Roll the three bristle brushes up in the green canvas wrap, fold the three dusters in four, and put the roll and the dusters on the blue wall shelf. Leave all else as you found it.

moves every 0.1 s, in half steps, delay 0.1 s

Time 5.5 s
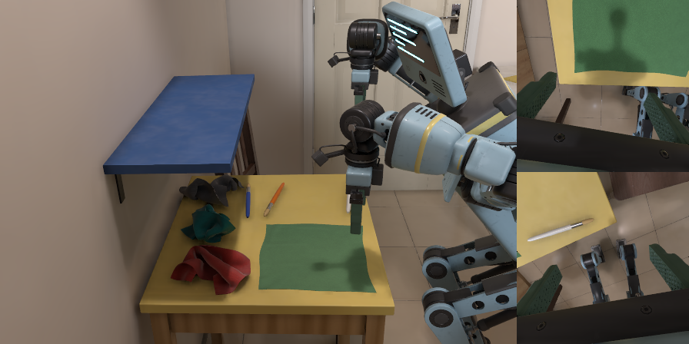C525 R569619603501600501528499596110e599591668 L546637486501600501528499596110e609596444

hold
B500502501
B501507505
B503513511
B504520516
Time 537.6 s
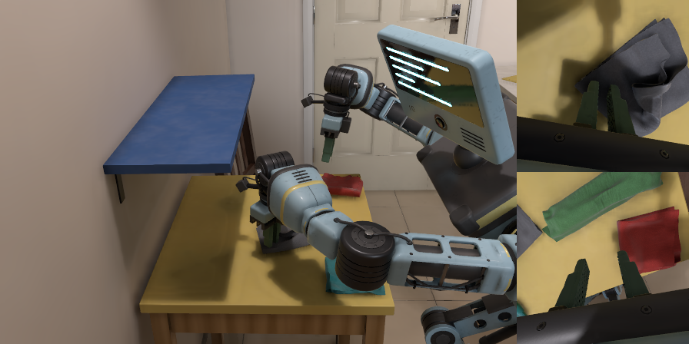C525 R541641572486599501530503595037e587620630 L500671516495599514571494570006e539629441

hold
hold
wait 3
L500502500
L500504500
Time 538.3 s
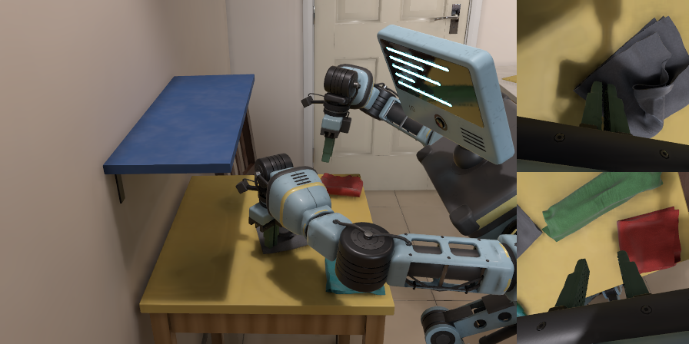C525 R541641572486599501530503595037e587620630 L500672516495599514572494569005e539629442

L500506500
hold
L502504502500500500511
L504504506
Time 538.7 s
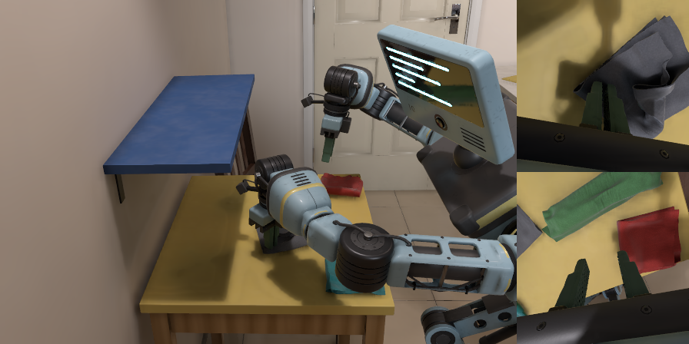C525 R541641572486599501530503595037e587620630 L500672516495599514572494569005e539630442

L508502508500500500519
L508502508
L508502508500500500510
L510502510
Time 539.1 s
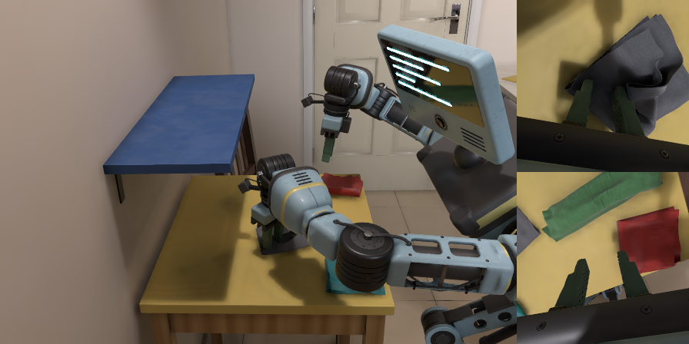C525 R541641572486599501530503595037e587620630 L501672518494599514572494569033e539630442

L508502510500500500511
L508502510
L508502510500500500510
L510502510
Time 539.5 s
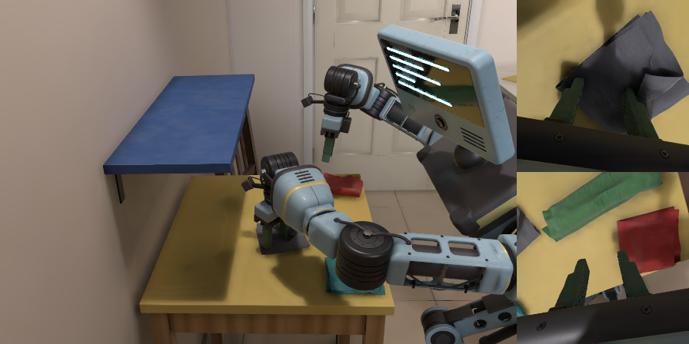C525 R541641572486599501530503595037e587620630 L503672519494599514572495569047e539630443

L508502508500500500511
L508500508
L508502508500500498510
L510502510
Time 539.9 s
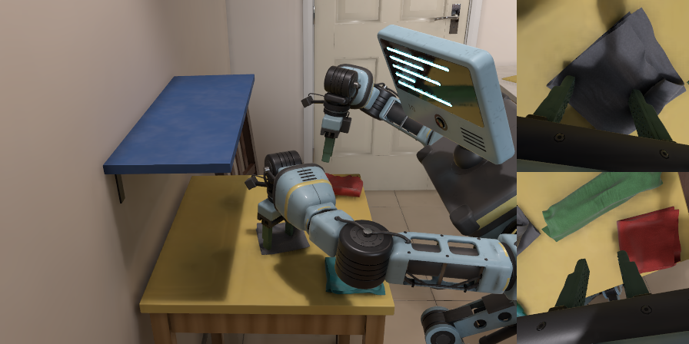C525 R541641572486599501530503595037e587620630 L505672521494599513572495569075e540630444

L510502510500500500511
L510500510
L508502510502500500510
L508500510
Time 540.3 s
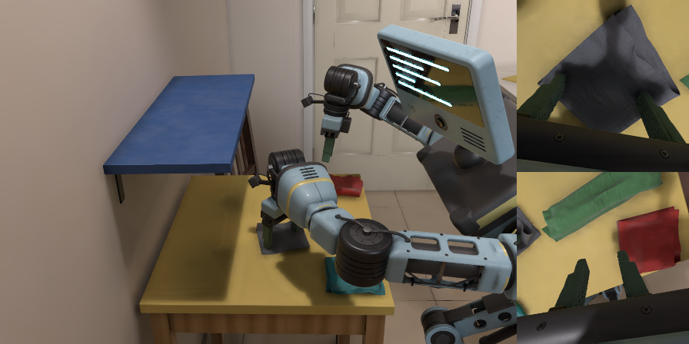C525 R541641572486599501530503595037e587620630 L507672523494599513573496569089e540630445

L508500508500500498511
L508502510
L506502508
hold
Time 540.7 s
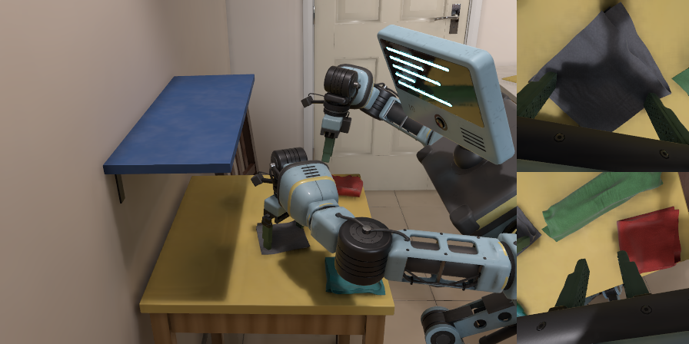C525 R541641572486599501530503595037e587620630 L509672525494599513572495569110e540630447

hold
hold
L500482498500494500496
L498466494500488498493
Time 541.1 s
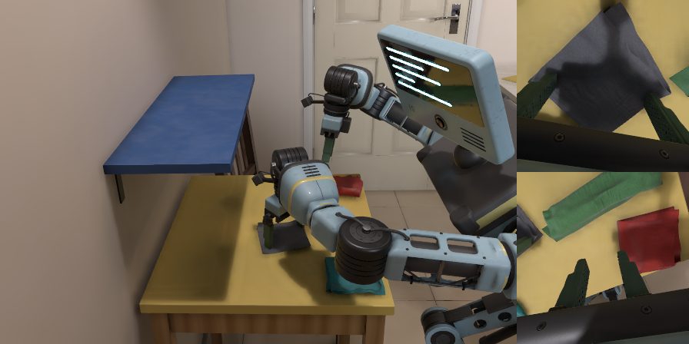C525 R541641572486599501530503595037e587620630 L509672525494599513572495569110e540630447

L498466492500482500493
L498480490498476502493
L498490488498470502493
L497492486500466502493
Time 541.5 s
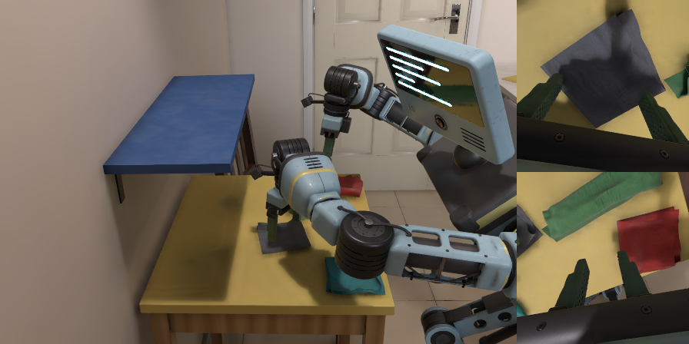C525 R541641572486599501530503595037e587620630 L509666523491599510558497581092e540626446

L497494484500464504493
L497494484500464504493
L497496484500464504493e500490490
L499496484500466504493e500486492
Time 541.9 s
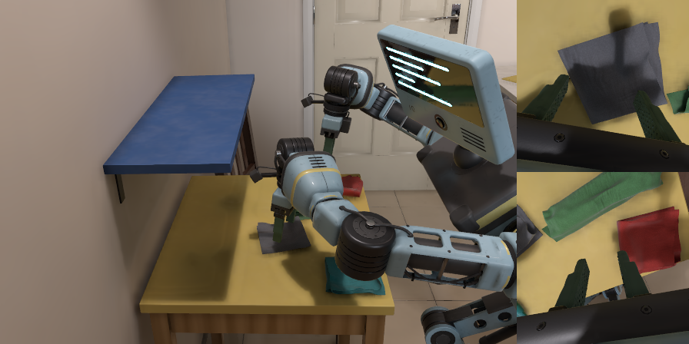C525 R541641572486599501530503595037e587620630 L508665520487599508538498593078e540625444

L501498484500466504493
L501498484500464504493
L501498482500464504493
L503498482498466504493
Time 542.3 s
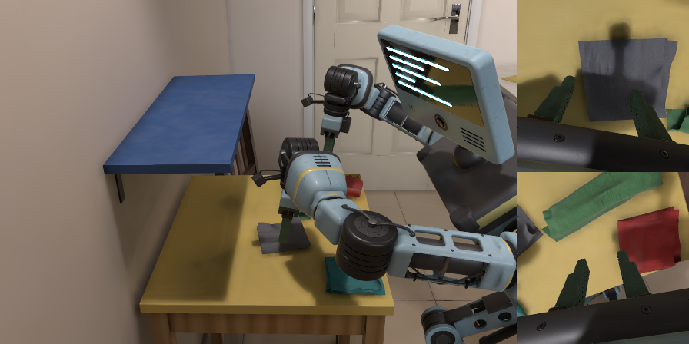C525 R541641572486599501530503595037e587620630 L508664516482598503509499600064e540623441

L503500484498470504493
L504500488500474502493
L502500490500480502493
L502500492500488500493
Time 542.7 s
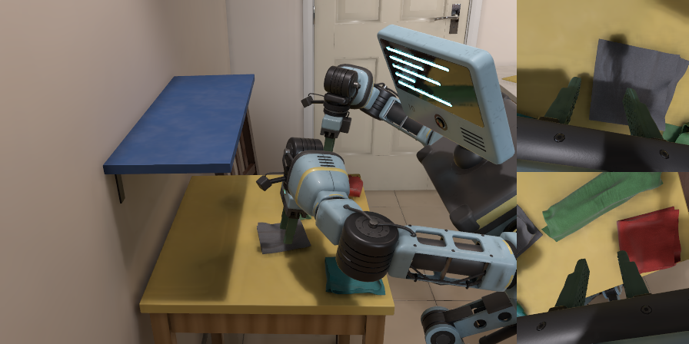C525 R541641572486599501530503595037e587620630 L509664513480598499490499599050e540623440

L502500496500494500493
L502500500500498500493
L500500502500500500493
hold
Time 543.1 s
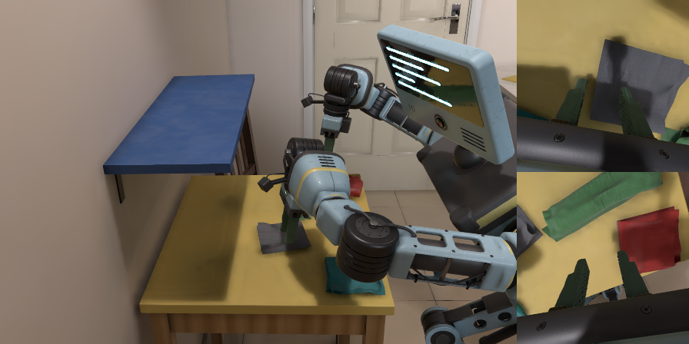C525 R541641572486599501530503595037e587620630 L509664513480598498487499599036e540623440

hold
L500502500
R500502500 Le502492498
hold
Re504492502 Le504488498
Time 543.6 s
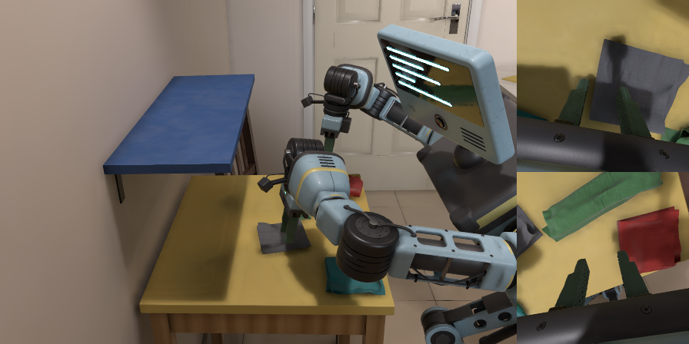C525 R541641572486599501530503595037e587619630 L509664513480598498487499599036e540622440

Re506488502 Le504490498
Re508484502 Le504488500
Re506486502 L500504500e504490500
R498500500e508482502 Le506486500
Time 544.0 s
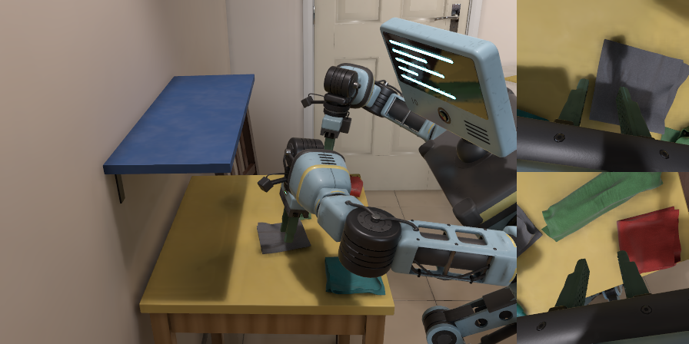C525 R541641572486599501530503595037e588617631 L509664513480598498487499599036e541619440

Re510480502 Le506484500
Re510480502 L500502500e506484500
Re508482502 Le506484500
R498502500e508480502 Le508484500
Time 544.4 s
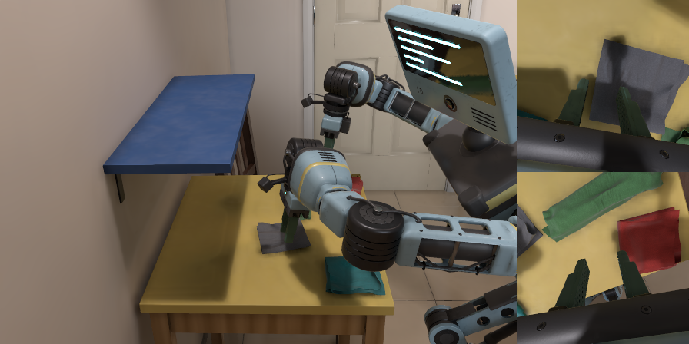C525 R541641572486599501530503595037e590612631 L509664513480598498487499599036e543616440

Re510476502 Le508482502
Re512472502 Le508478502
Re510474502 Le508480502
Re508474502 Le508480502
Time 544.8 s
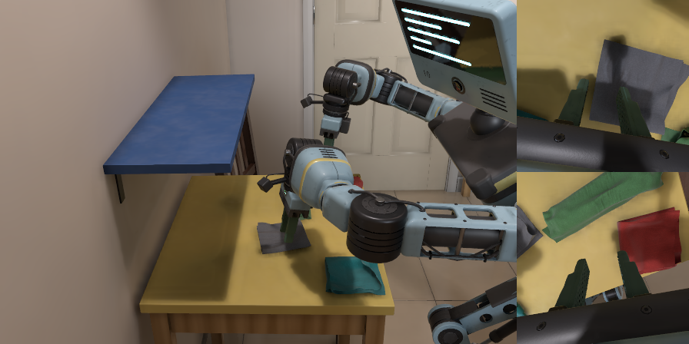C525 R541642572486599501530503595037e593607632 L509664513480598498487499599036e544612440

Re508472502 Le508478502
Re508474502 Le508480502
Re508474500 Le508480504
Re506472500 Le508476502
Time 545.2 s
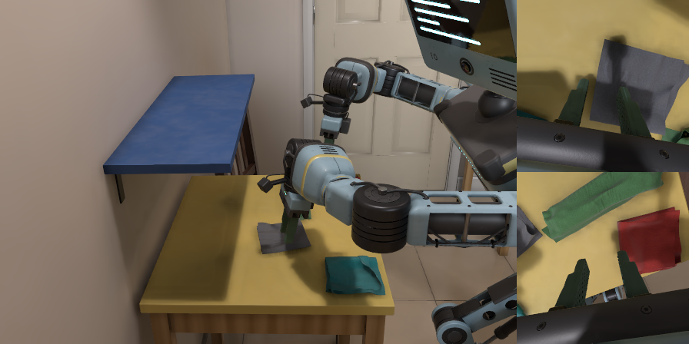C525 R541642572486599501530503595037e595601632 L509664513480598498487499599036e546607441

Re506474500 Le506478504
Re504476500 Le506484504
Re504478500 L498500500e506484504
R498498500e504478498 Le506484504
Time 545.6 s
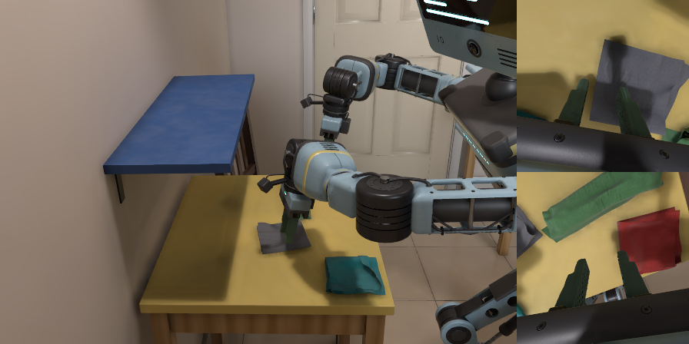C525 R541642572486599501530503595037e596597632 L509664513480598498487499599036e547604441

Re504478498 Le508482504
Re504474498 Le508480506
Re504472498 Le508478506
Re504474498 Le508482506
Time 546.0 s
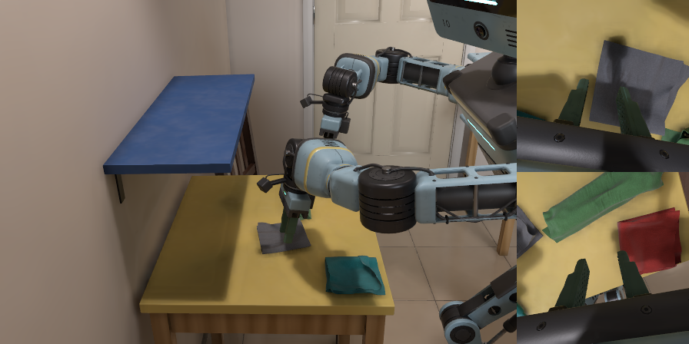C525 R541641572486599501530503595037e597592632 L509664513480598498487499599036e549600443

Re504474498 Le510482506
Re504472496 L500498500e510478508
Re504472496 Le512476510
Re504470496 Le512478512
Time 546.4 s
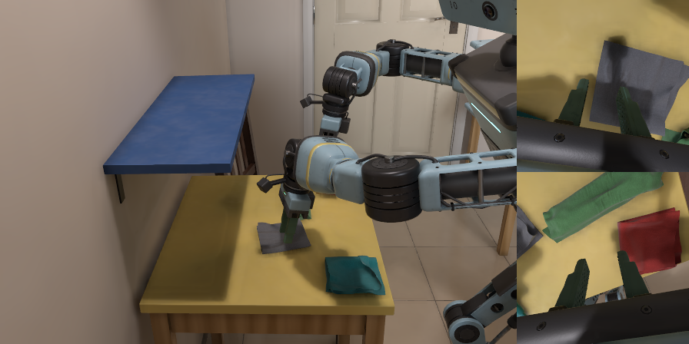C525 R541641572486599501530503595037e598585631 L509664513480598498487499599036e551594445

R500498500e502474496 L500498500e512482510
Re502482496 Le510486508
hold
Re500486496 L500498500e506490506
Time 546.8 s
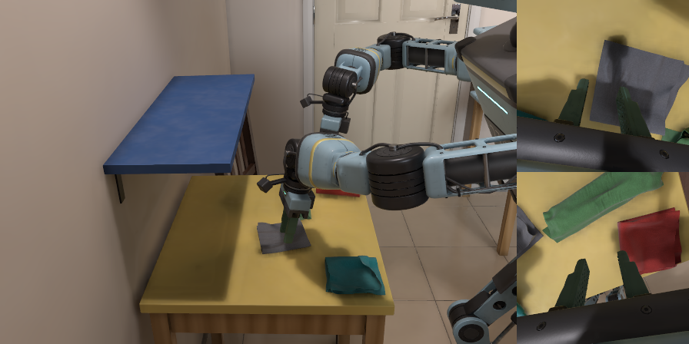C525 R541641572486599501530503595037e598581630 L509664513480598498487499599036e553591446

R500498500 Le506490506
L496492500
hold
hold
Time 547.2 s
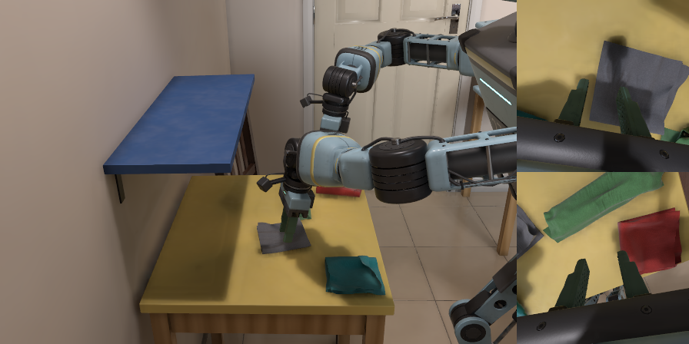C525 R541642572486599501530503595037e598579630 L509664513480598498487499599036e554590447

hold
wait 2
L500498500
R500498498
R502498496 L502498496 B501498500
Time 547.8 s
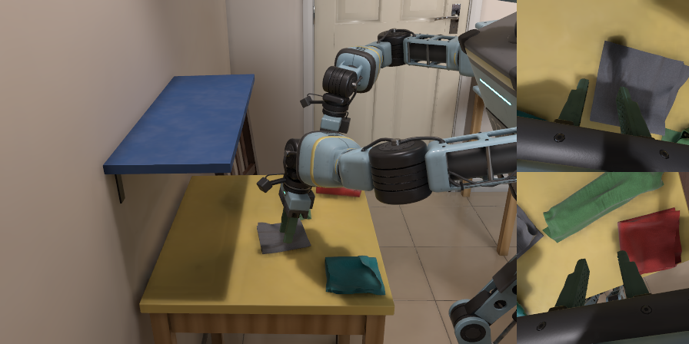C525 R541641572486599501530503595037e598579630 L509664513480598498487499599036e554590447

R504500494 L504498494 B502497500
R504500494 L504500494 B503496500
R506500492 L506500492 B503496500
R508498490 L508500488 B504495500
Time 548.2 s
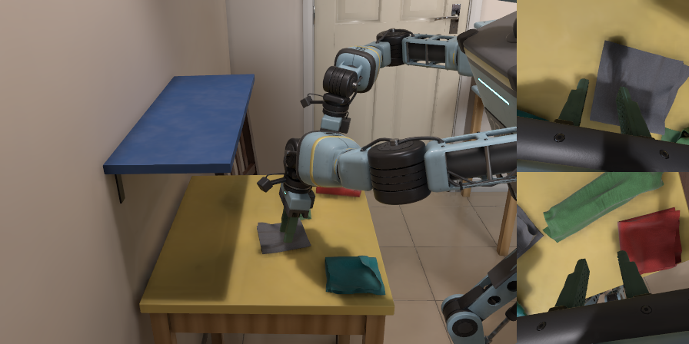C525 R541641572486599501530503595037e597579631 L509664513480598498487499599036e553590446

R508498488 L507498486 B505494500
R507500486 L509500486 B505493500
R509502484 L509500486 B505492500
R513500481 L511500484 B506491500
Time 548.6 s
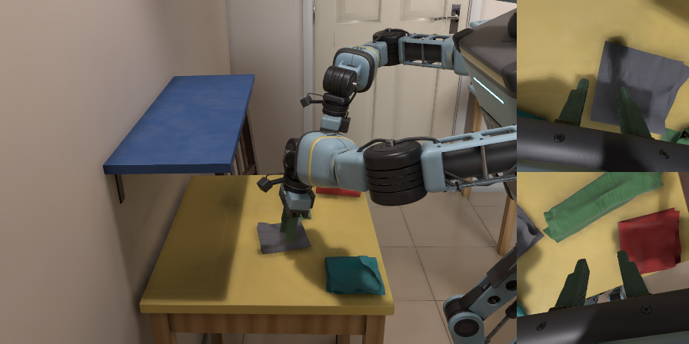C525 R541641572486599501530503595037e595579633 L509664512480598498487499599036e551590445

R513498479 L513498481 B507490500
R513500479 L513500479 B508489500
R513500477 L513500477 B508489499
R515500477 L515500475 B508489499
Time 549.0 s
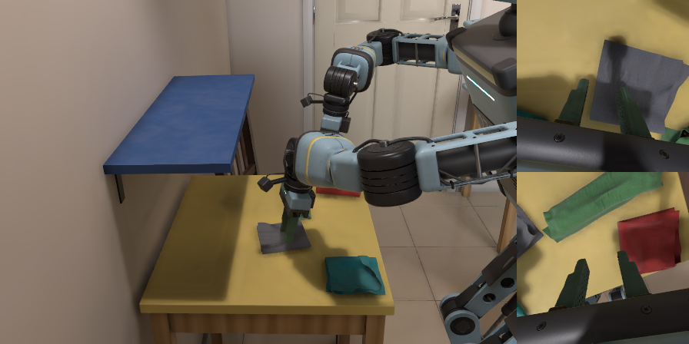C525 R541641573486599501530503595037e590580637 L509664513480598498487499599036e547589444

R517500475 L517500475 B508488500
R517500473 L515500475e501492474 B509487500
R517500473 L515500475e501490472 B510487500
R515500473 L517500475 B510487500
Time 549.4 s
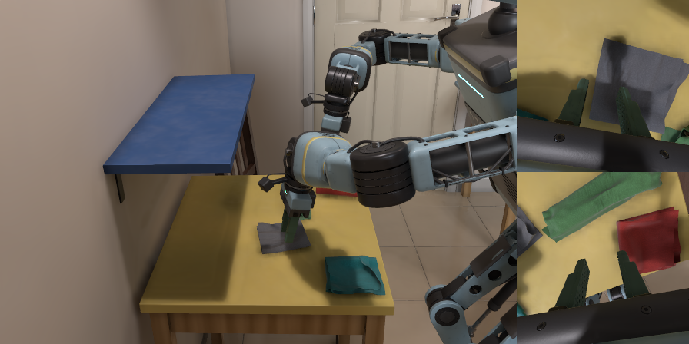C525 R542641573486599501530503595037e584580641 L509664513480598498487499599036e544588444

R517502471 L519502471 B509487500
R519498471 L517498471 B509486500
R519500471 L519500471 B510486500
R517500473 L519500473 B510486500
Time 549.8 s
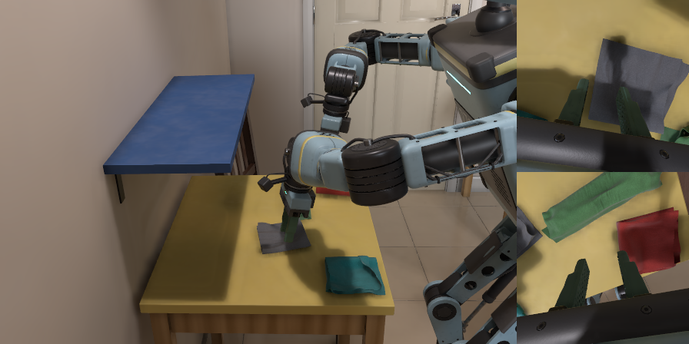C525 R542641573486599501530503595037e579581643 L510664513480598498487499599036e542588443

R517500471 L517500473 B510486499
R519500471 L517500471 B510486499
R519500471e481496481 L519500471 B510486500
R517500473 L519500473 B510486500
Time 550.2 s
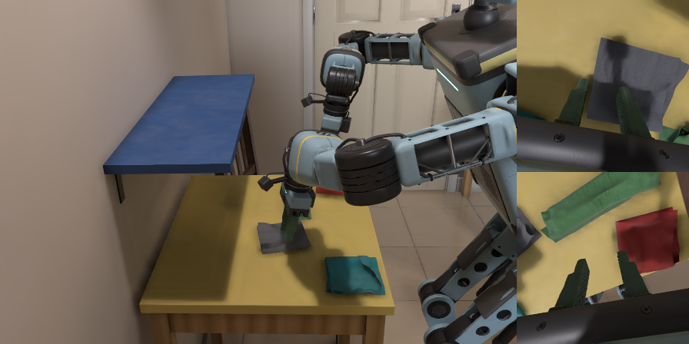C525 R542641573486599501530503595037e569582647 L510664514480598498487499599036e539587443

R517498473 L517500473 B510487500
R517500473 L517502473 B509487500
R517500471 L515500473 B509487500
R517500473 L517500473e507492476 B509488500
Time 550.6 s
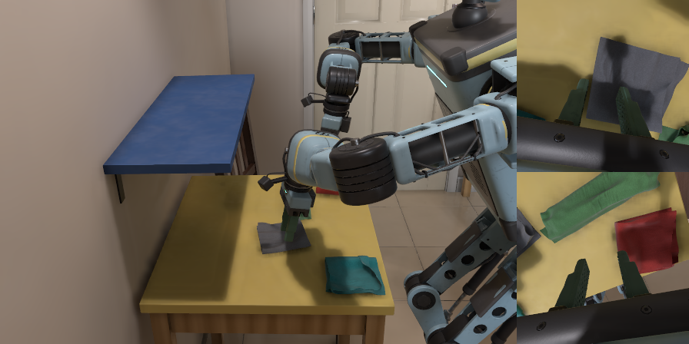C525 R542641574486599501530503595037e562582649 L510664514480598498487499599036e537587443

R515500477 L515500477 B508488500
R513500477 L513500477 B508489500
R515500479 L515500479 B508490500
R513500479 L513500479 B507490499
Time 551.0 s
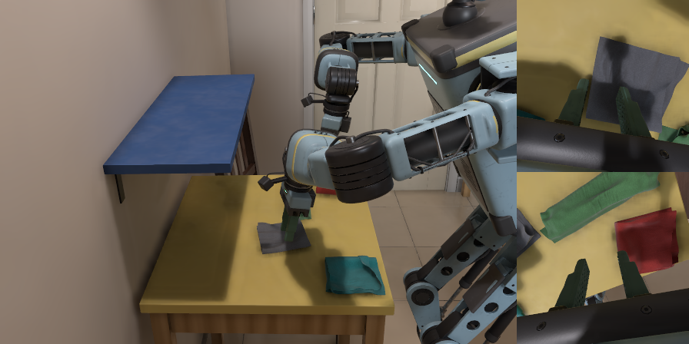C525 R542641574486599501530503595037e557583650 L510664514480598498487499599036e536586443

R511500480 L511500482 B506491499
R511500484 L511500484 B506492500
R509500486 L509500486 B505492500
R507500486 L507500486 B505493500
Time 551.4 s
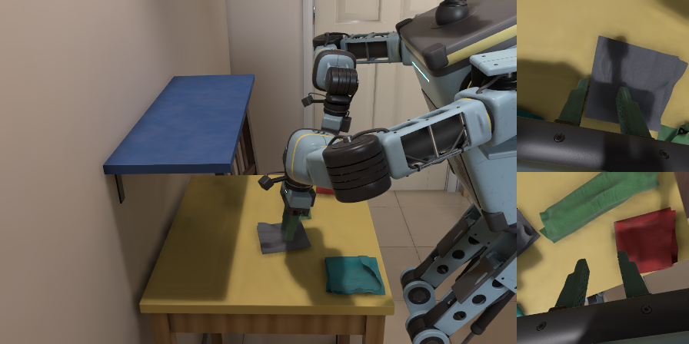C525 R542641574486599501530503595037e552583650 L510664515480598498487499599036e535586443

R508500490 L508500490 B504494500
R508500490 L506500490 B503495500
R506500492 L506500492 B503496500
R504500494 L504500494
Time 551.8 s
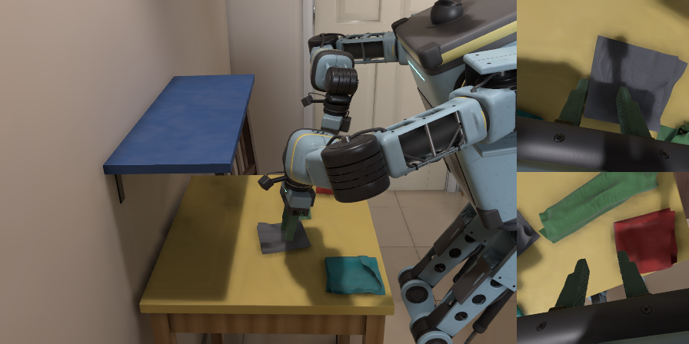C525 R542641575486599501530503595037e549584651 L510664515480598498487499599036e534586444

R502500496 L502500496 B501499500
hold
hold
hold
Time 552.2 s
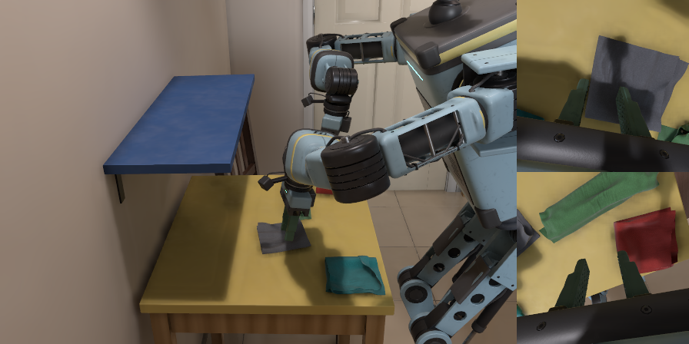C525 R542641574486599501530503595037e548584651 L510664515480598498487499599036e534586443

hold
L498508496
L498516492
L498528488
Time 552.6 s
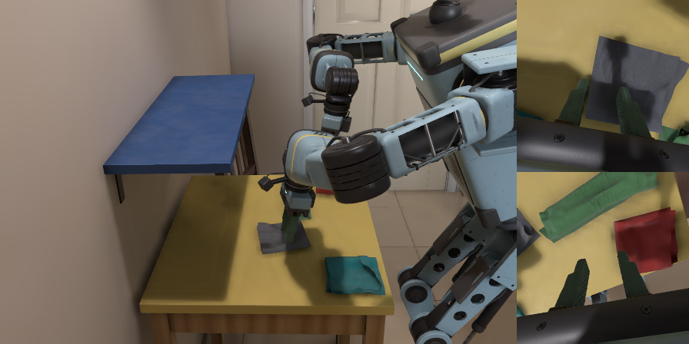C525 R542641574486599501530503595037e548584651 L510665514480598498487499599036e534586443

L498532488498500500500
L498528488
L498518492
hold
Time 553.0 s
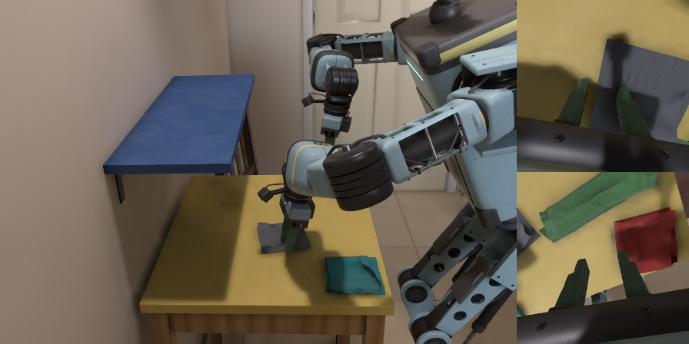C525 R542641574486599501530503595037e548584651 L509671512480598497487500599036e535590442

hold
L500500500
hold
L500502500
L498506502506500502500
L496510504510502502500
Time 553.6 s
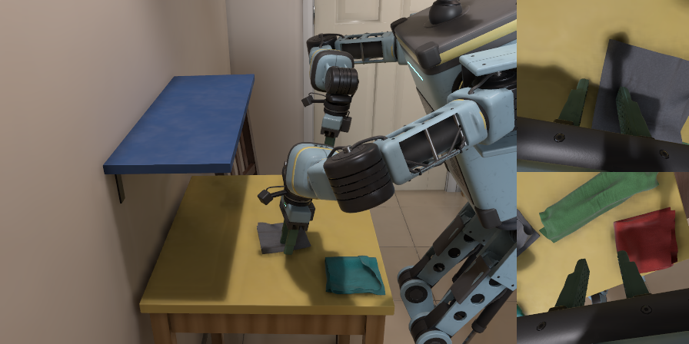C525 R542641574486599501530503595037e548584651 L509672512480598498487500599036e536590442

L498508502508502502500
L498508500
L500506500
L500506500500500500496
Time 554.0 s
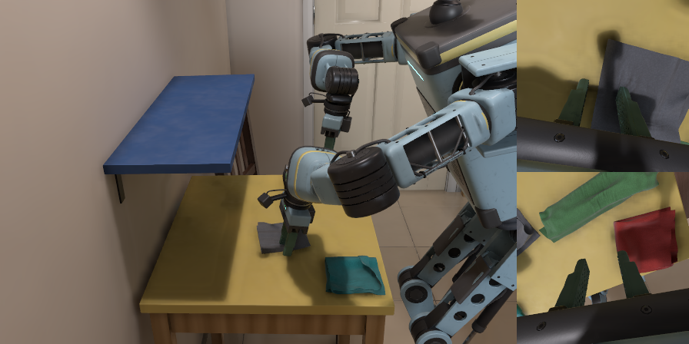C525 R542641574486599501530503595037e548584651 L509672512478598503488494599036e537591440

hold
L500506500498500498495
L500504502
L500506504498500500495
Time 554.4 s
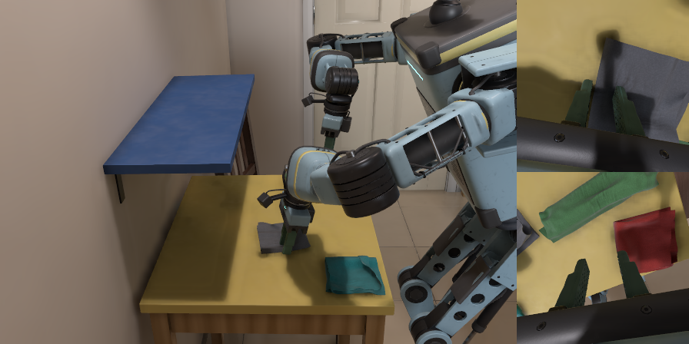C525 R542641574486599501530503595037e548584651 L508672513479598503488494599027e537591441

L500506504
L500506504500500500495
L500506504
L500506504498500498495
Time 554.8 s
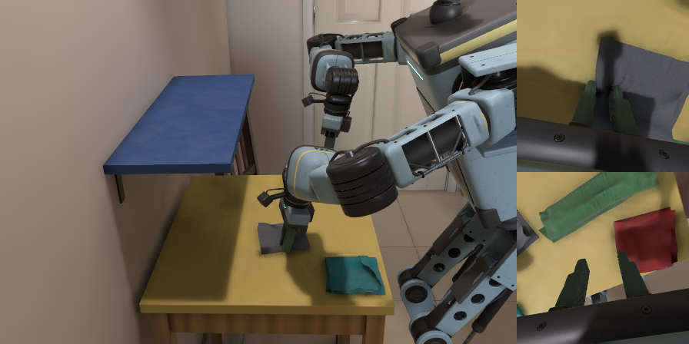C525 R542641574486599501530503595037e548584651 L508672514478598503488494599018e536591441

L500506506
L500506506500500500495
L500506504
L500506502500500500497
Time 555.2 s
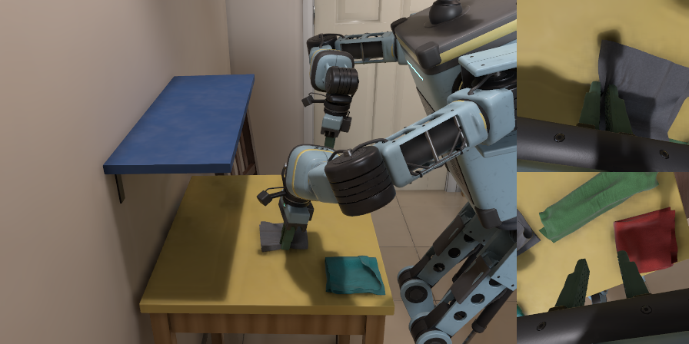C525 R542641574486599501530503595037e548584651 L508672515478598503488494599008e536591442

L500506504
L500506504498500500497
L500506504
L498506504
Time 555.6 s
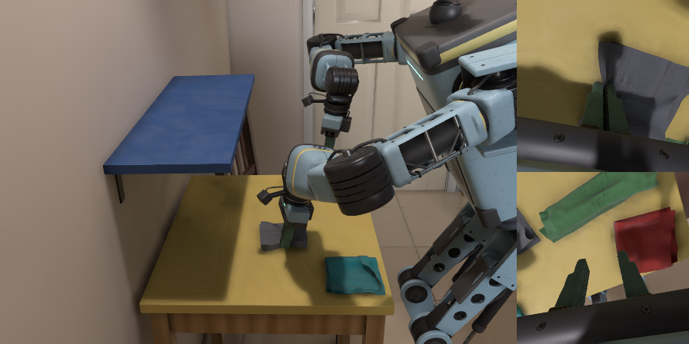C525 R542641574486599501530503595037e548584651 L508672516478598503488495599003e536592443

L500506502500500498504
L500506502
hold
hold
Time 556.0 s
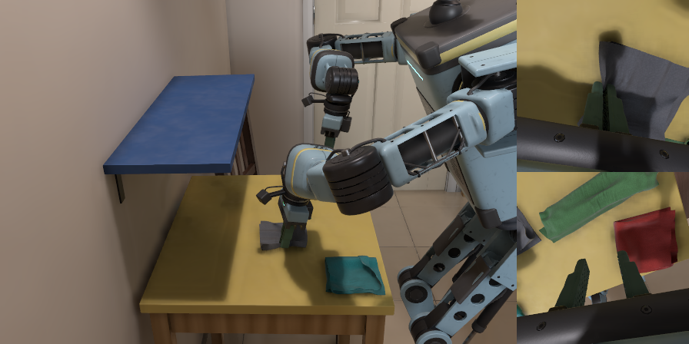C525 R542641574486599501530503595037e548584651 L508672516479598503488495599004e535592444

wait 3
L502494500498500500500
L504484500
L504470502496498500500
L504458504494498498500
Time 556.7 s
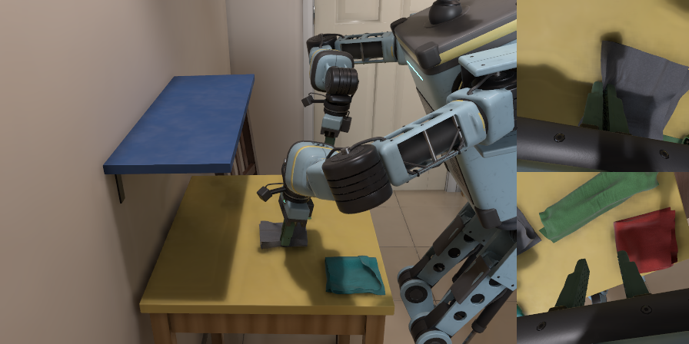C525 R542641574486599501530503595037e548584651 L508670516479598502488496599004e535591444

L504448504494498498500
L504444502494500498500
L504442502496504498500e494464500
L504440504500506498500e496460498
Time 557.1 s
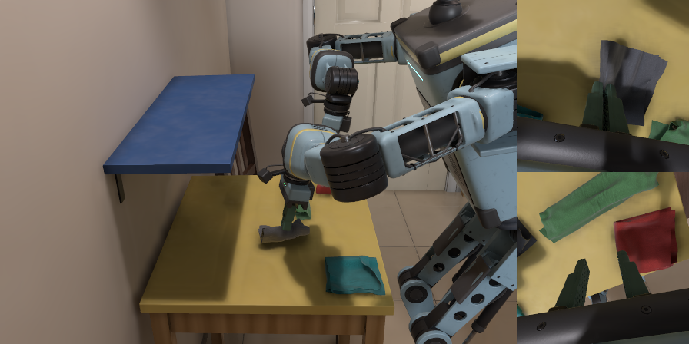C525 R542641574486599501530503595037e548584651 L509659517480598497488500599004e534586444

L506442504500506498500
L506442504500508498500
L504442504500508498500
L502442502500508498500
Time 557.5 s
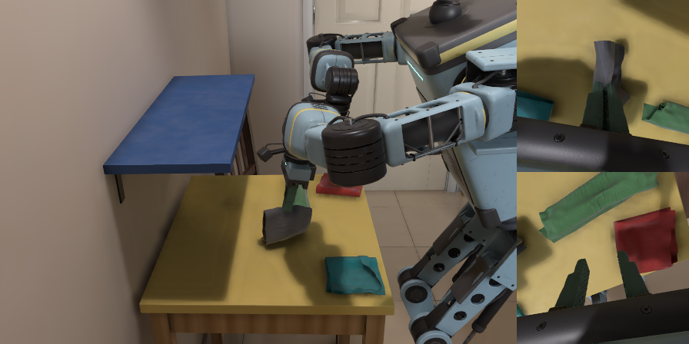C525 R542641574486599501530503595037e548584651 L510644517481598499494500600004e533577443

L504450502500506498500
L504458500500506498500
L502468500
L500478500500502498500
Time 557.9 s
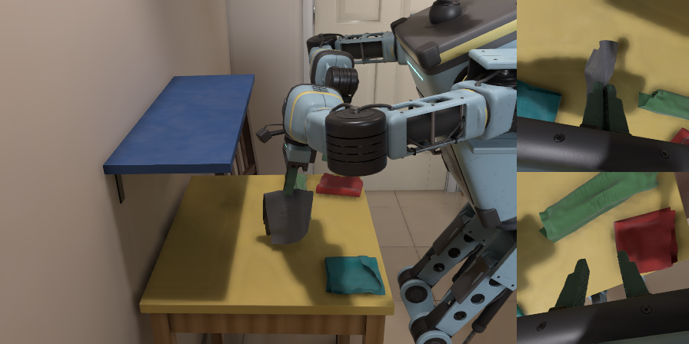C525 R542641574486599501530503595037e548584651 L511635518482598500498500600004e534572442

hold
hold
hold
L500500500
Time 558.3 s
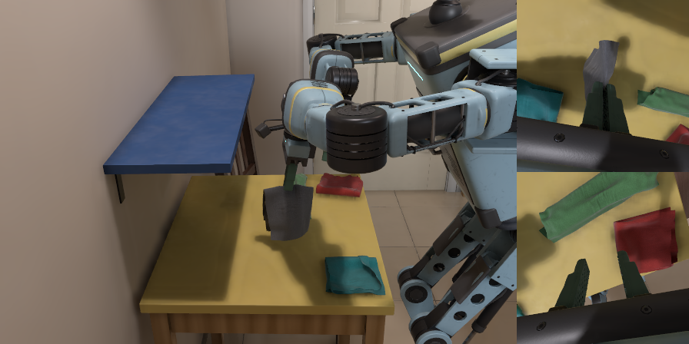C525 R542641574486599501530503595037e548584651 L511634518483598499498500600004e534572442

hold
hold
hold
hold
